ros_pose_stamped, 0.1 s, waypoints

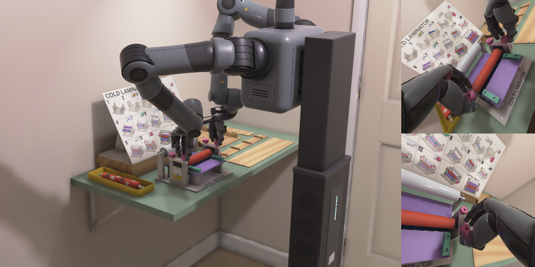R 386 -121 129, 0 0 -100, 88 -47 0, 32, tips 17 23 124, 26 71 124, 6 71 125, -13 40 67. L 388 88 128, -1 0 -100, -88 47 1, 32, tips 17 -22 124, 26 -71 125, 6 -71 125, -13 -40 66. Base. Camera -740 1518 799, 56 -77 -31, -80 -59 0
right_pose: {position: {x: 0.3859, y: -0.1209, z: 0.1288}, orientation: {x: -0.858, y: -0.514, z: 0.000, w: 0.001}}
right_gripper: {position: 0.0316}
right_thumb: {thumb_x: 0.0174, thumb_y: 0.0228, thumb_z: 0.1235}
right_index: {index_x: 0.0257, index_y: 0.0708, index_z: 0.1244}
right_middle: {middle_x: 0.0056, middle_y: 0.0709, middle_z: 0.1250}
right_ring: {ring_x: -0.0131, ring_y: 0.0403, ring_z: 0.0665}
left_pose: {position: {x: 0.3877, y: 0.0877, z: 0.1280}, orientation: {x: 0.514, y: -0.858, z: -0.002, w: 0.002}}
left_gripper: {position: 0.0321}
left_thumb: {thumb_x: 0.0168, thumb_y: -0.0222, thumb_z: 0.1237}
left_index: {index_x: 0.0257, index_y: -0.0708, index_z: 0.1248}
left_middle: {middle_x: 0.0056, middle_y: -0.0709, middle_z: 0.1249}
left_ring: {ring_x: -0.0131, ring_y: -0.0401, ring_z: 0.0662}
base: {forward: 0.0000, left: 0.0000, turn_left: 0.000}

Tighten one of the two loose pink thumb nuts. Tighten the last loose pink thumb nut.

right_pose: {position: {x: 0.3859, y: -0.1209, z: 0.1283}, orientation: {x: -0.860, y: -0.510, z: -0.001, w: 0.001}}
right_gripper: {position: 0.0319}
right_thumb: {thumb_x: 0.0173, thumb_y: 0.0229, thumb_z: 0.1235}
right_index: {index_x: 0.0261, index_y: 0.0708, index_z: 0.1244}
right_middle: {middle_x: 0.0056, middle_y: 0.0710, middle_z: 0.1249}
right_ring: {ring_x: -0.0134, ring_y: 0.0411, ring_z: 0.0656}
left_pose: {position: {x: 0.3870, y: 0.0876, z: 0.1279}, orientation: {x: 0.511, y: -0.859, z: -0.004, w: -0.001}}
left_gripper: {position: 0.0331}
left_thumb: {thumb_x: 0.0169, thumb_y: -0.0221, thumb_z: 0.1237}
left_index: {index_x: 0.0252, index_y: -0.0709, index_z: 0.1248}
left_middle: {middle_x: 0.0056, middle_y: -0.0708, middle_z: 0.1249}
left_ring: {ring_x: -0.0134, ring_y: -0.0410, ring_z: 0.0653}
base: {forward: 0.0000, left: 0.0000, turn_left: 0.001}
